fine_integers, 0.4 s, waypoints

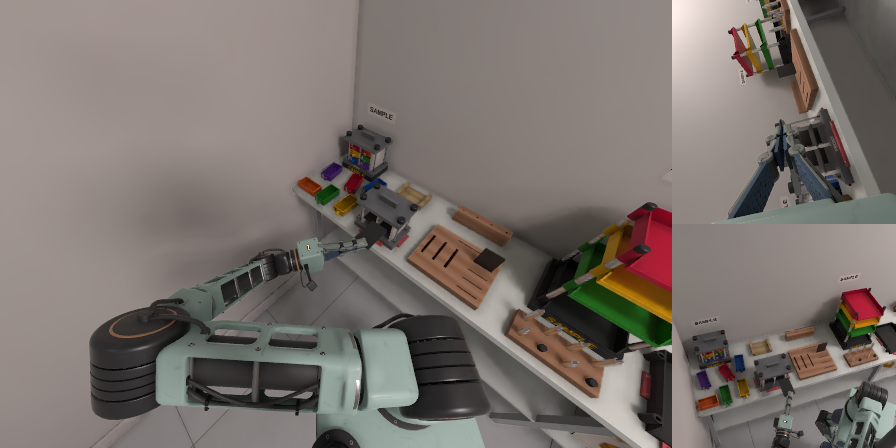R 363 38 89, 22 -98 0, 1 0 -100, 1. Base. Camera -4 131 647, 63 -3 -78, -6 -100 0
36256,3836,8899,-2264,21025,-20996,128,0,0,0

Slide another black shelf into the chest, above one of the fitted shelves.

37911,2300,6282,-2268,21047,-20990,0,16,6,-3
